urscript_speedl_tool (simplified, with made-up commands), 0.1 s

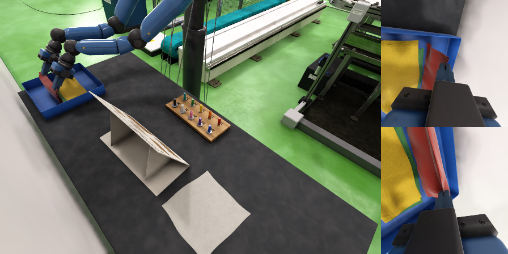R -793 671 970, -49 74 -47, -53 -68 -51, 2. L -675 671 847, -49 73 -47, -53 -68 -50, 2. Base. Camera 786, 2 75 66, 100 -3 0

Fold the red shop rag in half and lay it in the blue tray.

right: speedl(in_tool([0.008, -0.084, -0.011, 0.17, -0.02, -0.02]), a=5)
right: rq_move(255)
left: speedl(in_tool([0.005, -0.079, -0.001, 0.07, -0.05, -0.04]), a=5)
left: rq_move(255)
set_base([0.000, 0.000, 0.00])
